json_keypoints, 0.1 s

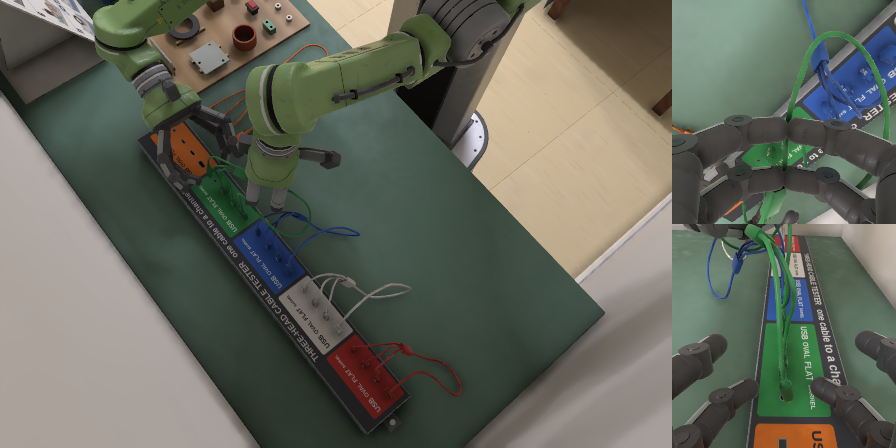R 596 -82 74, 23 89 -39, 97 -22 6, 88, tips 19 -46 146, 18 57 147, -18 27 147, -18 -27 147. L 577 30 128, 5 -10 -99, 87 48 0, 0, tips 18 8 131, 18 -5 131, -18 -6 131, -18 7 131. Base. Camera 856 308 980, -32 -17 -93, -61 79 6
{"right": {"points": [568.1, -188.7, 120.9, 543.3, -69.8, 70.4, 648.1, -93.9, 77.1], "thumb": [18.7, -46.3, 146.4], "index": [18.4, 57.4, 146.6], "middle": [-18.4, 27.3, 146.6], "ring": [-18.4, -27.2, 146.6]}, "left": {"points": [571.4, 42.1, 247.3, 586.2, 34.8, 128.0, 568.7, 25.1, 128.1], "thumb": [18.0, 8.2, 131.3], "index": [18.4, -5.1, 131.5], "middle": [-18.4, -6.3, 131.3], "ring": [-18.4, 6.8, 131.2]}, "base": [0.0, 0.0, 0.000]}

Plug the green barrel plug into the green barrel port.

{"right": {"points": [565.3, -197.0, 119.0, 543.2, -76.1, 72.2, 647.4, -100.5, 83.5], "thumb": [18.7, -46.4, 146.4], "index": [18.4, 56.9, 146.9], "middle": [-18.4, 27.6, 146.7], "ring": [-18.4, -27.6, 146.6]}, "left": {"points": [571.3, 41.8, 247.4, 586.0, 34.6, 128.1, 568.5, 24.9, 128.2], "thumb": [18.1, -6.5, 120.5], "index": [18.4, 16.7, 114.6], "middle": [-18.4, 15.7, 114.7], "ring": [-18.4, -13.9, 115.6]}}
